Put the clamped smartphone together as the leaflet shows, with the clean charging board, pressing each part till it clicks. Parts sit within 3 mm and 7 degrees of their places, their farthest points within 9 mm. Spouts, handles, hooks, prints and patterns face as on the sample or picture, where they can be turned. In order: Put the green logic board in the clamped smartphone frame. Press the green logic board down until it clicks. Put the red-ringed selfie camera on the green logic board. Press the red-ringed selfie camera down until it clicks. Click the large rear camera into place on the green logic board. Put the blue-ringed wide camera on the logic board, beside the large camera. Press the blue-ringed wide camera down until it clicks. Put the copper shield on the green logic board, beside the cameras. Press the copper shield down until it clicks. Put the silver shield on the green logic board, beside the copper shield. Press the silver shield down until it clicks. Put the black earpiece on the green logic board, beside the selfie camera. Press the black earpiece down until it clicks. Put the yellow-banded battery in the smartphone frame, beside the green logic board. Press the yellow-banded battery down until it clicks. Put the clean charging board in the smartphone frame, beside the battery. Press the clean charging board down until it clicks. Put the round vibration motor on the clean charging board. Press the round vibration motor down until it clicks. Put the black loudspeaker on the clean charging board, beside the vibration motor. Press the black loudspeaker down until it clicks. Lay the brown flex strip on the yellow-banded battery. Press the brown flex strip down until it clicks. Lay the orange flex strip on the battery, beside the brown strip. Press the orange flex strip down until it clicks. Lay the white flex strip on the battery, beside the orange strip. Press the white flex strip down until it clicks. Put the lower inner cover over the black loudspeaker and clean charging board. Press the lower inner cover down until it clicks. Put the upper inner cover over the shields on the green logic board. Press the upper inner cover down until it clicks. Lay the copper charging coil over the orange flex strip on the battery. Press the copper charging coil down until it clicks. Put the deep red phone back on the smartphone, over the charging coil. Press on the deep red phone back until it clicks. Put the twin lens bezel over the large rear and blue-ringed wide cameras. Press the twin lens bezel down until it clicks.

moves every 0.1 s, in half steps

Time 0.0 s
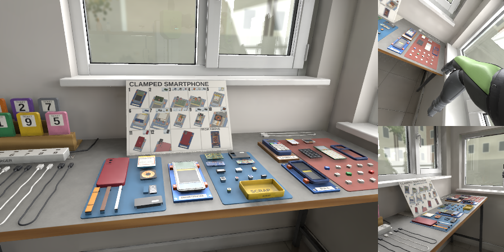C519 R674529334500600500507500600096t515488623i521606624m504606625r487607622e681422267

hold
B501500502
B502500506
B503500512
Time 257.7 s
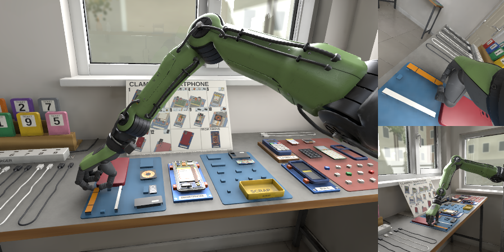C519 R439595386496600500401496486003t518533606i519558608m506544568r490540561e514494395

hold
R500498500m500500497r500501497
R500490500e500490500
R500480500m500500497r500501498e498480499
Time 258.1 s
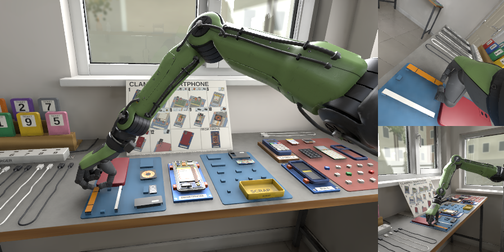C519 R439593386496600499401496486003t518533606i519558608m507544565r490541558e514494395

R501468498e500468500
R501460498e500462500
R501452498m500501499r500501499e503456502
R501446498e506454505
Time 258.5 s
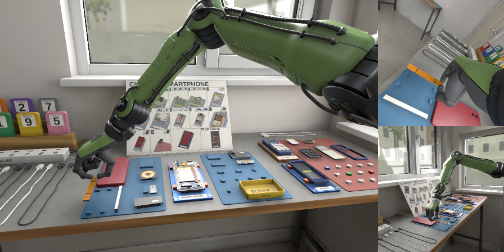C519 R439584386496600499401496485003t518533606i519558608m507544563r490542556e514486395

R501444498e506454505
R502448501e503456502
R502450501e503456502
R503452500e502456501
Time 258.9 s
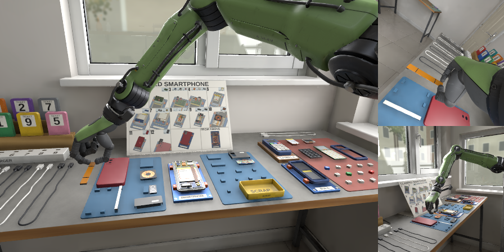C519 R439575386496600499401495485003t518533606i519558608m507545563r490542556e515475395

R503452500e500456500
R503454500e500456500
R503454500e500456500
R503454500e500456500
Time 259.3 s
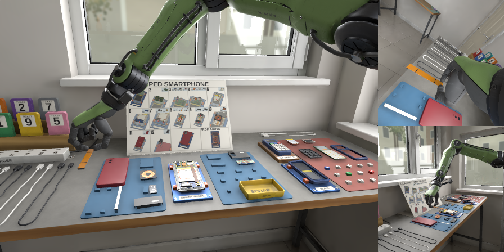C519 R439565386496600499401495485003t518533606i519558608m507545563r490542556e515465395

R503450500e502456501
R503450500e502456501
R503452500e500456500
R503454500e498456499
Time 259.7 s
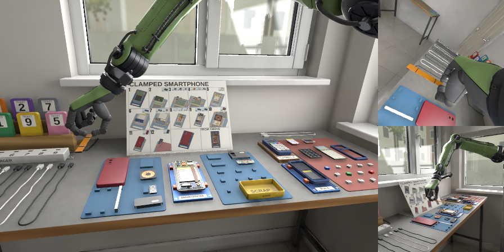C519 R439553386496600499401495485003t518533606i519558608m507545563r490542556e515455395

R501452498e498456499
R501450498e500456500
R503452500e500456500
R503454500e500456500
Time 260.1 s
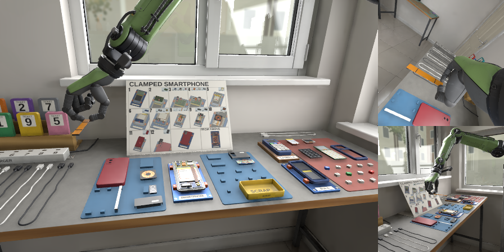C519 R439545385496600499401495485003t518533606i519558608m507545563r490542556e515445395

R503456500e498456499
R500460500e495456496
R500468500e494462495
R500480500e497476498
